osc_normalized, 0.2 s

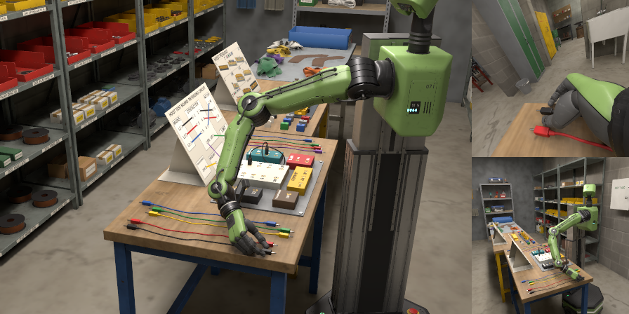R 314 -472 814, 26 74 -61, 94 -34 0, 13, tips 15 27 125, 15 67 125, 6 43 74, -10 40 66. Base. Camera 1642 -620 1676, -92 5 -40, 4 100 1

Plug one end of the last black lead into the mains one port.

[-0.002, 0.001, -0.006, -0.013, 0.002, -0.002, 0.74, 0.000, 0.000, 0.000, 0.000, 0.000, 0.000, 0.000, 0.000, 0.000, 0.000, 0.000, 0.000, 0.000, 0.000, 0.000]
